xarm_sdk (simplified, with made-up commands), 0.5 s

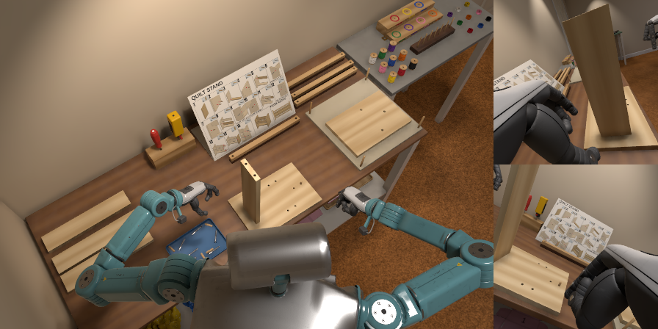R 461 -158 1010, 6 38 -92, 77 57 28, 0, tips 21 44 80, 17 48 124, 6 44 74. L 379 272 1030, 4 -45 -89, -92 33 -21, 43, tips 18 -12 123, 17 -86 125, 5 -53 106. Base. Camera -237 -4 2397, 50 12 -86, 19 -98 -2
right.set_servo_cartesian([461.0, -157.9, 1010.1, 162.9, -15.1, 131.1])
right.set_gripper_position(0)
right.move_thumb(21.1, 44.1, 80.5)
right.move_index(17.5, 47.6, 124.5)
right.move_middle(5.9, 43.5, 74.4)
left.set_servo_cartesian([378.8, 271.5, 1029.8, -167.0, -24.0, -114.9])
left.set_gripper_position(380)
left.move_thumb(17.7, -11.7, 122.6)
left.move_index(16.5, -86.3, 124.8)
left.move_middle(4.7, -52.8, 105.9)
base.move(0.0, 0.0, 0.0)

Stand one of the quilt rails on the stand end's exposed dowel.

right.set_servo_cartesian([460.9, -157.9, 1009.9, 162.9, -15.1, 131.1])
right.move_thumb(21.4, 45.1, 80.6)
right.move_index(17.2, 47.5, 123.9)
right.move_middle(5.9, 43.4, 74.8)
left.set_servo_cartesian([378.7, 271.9, 1029.9, -167.0, -24.0, -114.9])
left.set_gripper_position(850)
left.move_thumb(15.3, 10.7, 124.0)
left.move_index(21.0, -103.1, 125.0)
left.move_middle(4.3, -102.5, 125.5)
base.move(0.0, -0.1, 0.0)
